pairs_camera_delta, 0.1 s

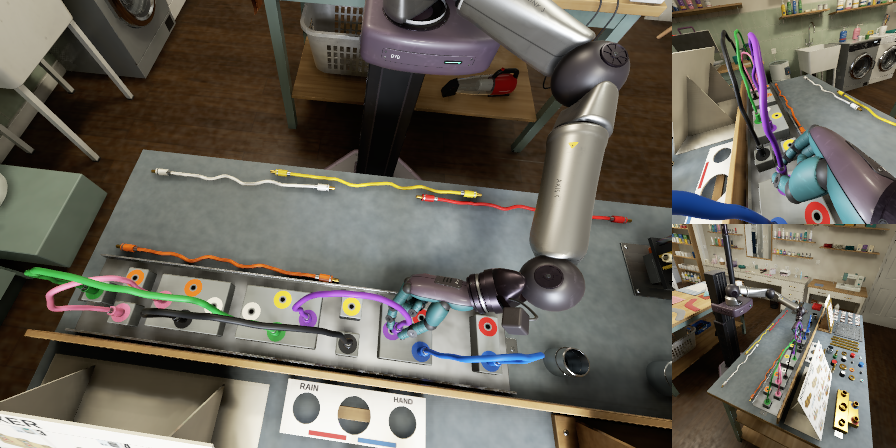R 107 178 528, -46 78 42, -76 -59 26, 1, tips 17 35 124, 16 58 125, 7 45 63, -10 43 56, -22 42 51. Base. Camera 1506, 1 -42 -91

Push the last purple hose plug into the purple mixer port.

position x=-1 y=+3 z=+8 grip=-1 thumb thumb_x=+1 thumb_y=+16 thumb_z=-5 index index_x=+2 index_y=-15 index_z=-5 middle middle_x=+0 middle_y=+0 middle_z=+0 ring ring_x=+0 ring_y=+0 ring_z=+0 little little_x=+0 little_y=+0 little_z=+0 | base forward=+0 left=+0 turn_left=+0.0
